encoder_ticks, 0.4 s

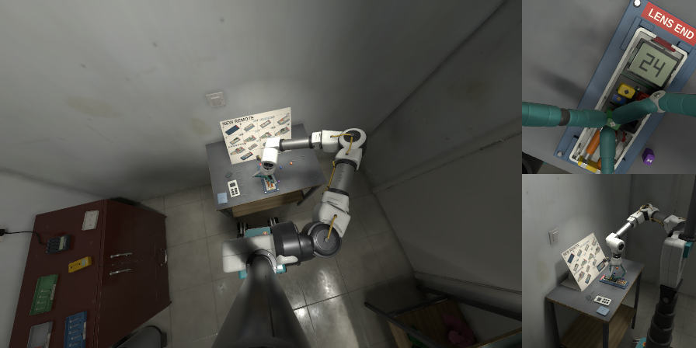R joints 96 38 -119 110 -96 62 -21, 416 -94 25, 1 4 -100, 7 -100 -3, 8, tips 0 -9 166, 10 4 167, -10 4 167. Torso joints 394. Base. Camera 47 -15 1073, 36 -5 -93, -14 -99 0
3141,2476,690,3301,958,2753,1808,8,0,-9,166,10,4,167,-10,4,167,394,0,0,2048

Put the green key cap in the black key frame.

3129,2475,687,3294,948,2743,1809,4,0,-9,166,7,4,166,-8,4,166,394,0,0,2048
